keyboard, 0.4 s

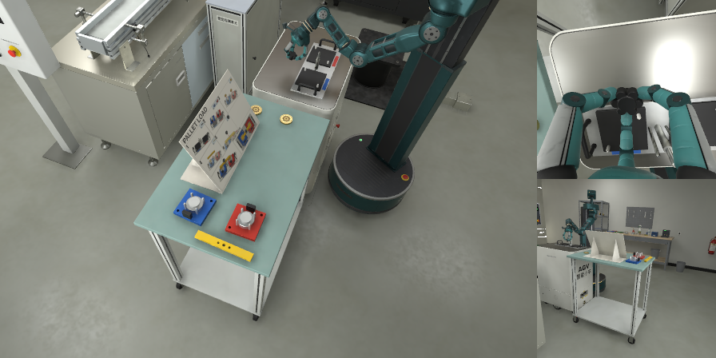R 177 1162 1512, -24 97 8, 82 16 55, 35, tips 0 -24 152, 22 13 151, -23 13 152. Base. Camera 2128, 4 83 55, 100 -5 0

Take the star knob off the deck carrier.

> a13 f44 w5 k4 e3 l11 x15
